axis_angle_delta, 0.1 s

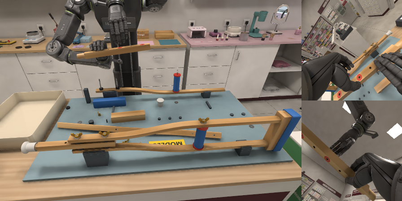R 531 -40 342, 99 10 1, -1 -1 100, 16, tips 12 25 104, 16 54 105, 4 53 105, -10 53 102, -24 51 92. L 533 29 391, 2 9 -100, -100 -3 -3, 42, tips 12 -12 104, 17 -67 105, 3 -67 105, -10 -67 102, -23 -69 91. Base. Camera 1206 109 551, -83 5 -55, 7 100 -1

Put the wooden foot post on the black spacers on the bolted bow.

right position: 0.0 0.0 0.0; rotation: 1.00 -0.03 -0.06 0.1; gripper: 0.1; thumb: 0.2 3.0 -1.3; index: 0.1 -1.7 -0.7; middle: 0.0 -0.8 -0.3; ring: 0.0 -0.3 -0.1; little: 0.0 -0.1 0.0
left position: 0.0 0.2 -2.4; rotation: 0.08 0.05 1.00 0.8; gripper: 4.3; thumb: 0.0 0.0 0.0; index: 0.0 -0.1 0.0; middle: 0.0 0.0 0.0; ring: 0.0 -0.1 0.0
base: 0.0 0.0 0.0
